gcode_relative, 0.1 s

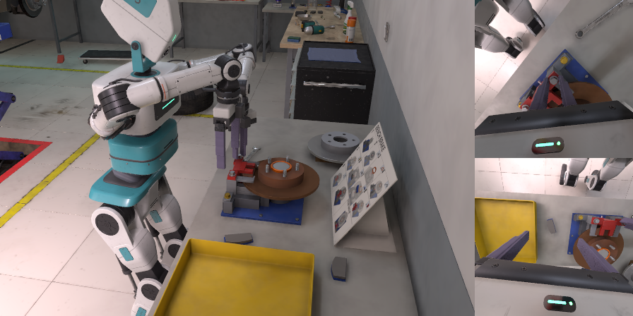R 447 -242 308, 0 0 -100, 0 100 0, 128. L 389 75 141, 0 0 -100, 55 83 0, 26. Base. Camera 797 -1351 909, -25 85 -47, 96 28 0

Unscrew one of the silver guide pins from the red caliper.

T2 G91 G1 X0.0 Y0.0 Z0.0 A0.0 B0.0 C-0.5 S0.0
